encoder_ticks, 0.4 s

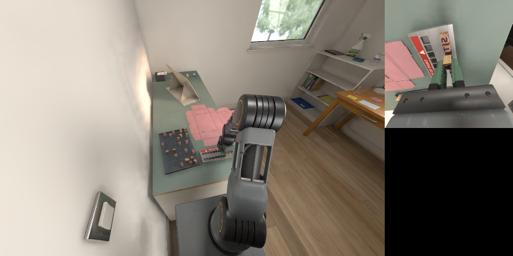R joints 20 30 120 1 29 69, 423 -130 70, 0 0 -100, -100 -1 0, 14. Torso joints 517. Base. Head -11 46. Camera 19 150 746, 68 -14 -72, -20 -98 0
2274,2391,3418,2054,2382,2831,14,517,0,0,2048,1917,2569

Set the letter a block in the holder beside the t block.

2276,2412,3417,2055,2362,2828,9,517,0,0,2048,1916,2568
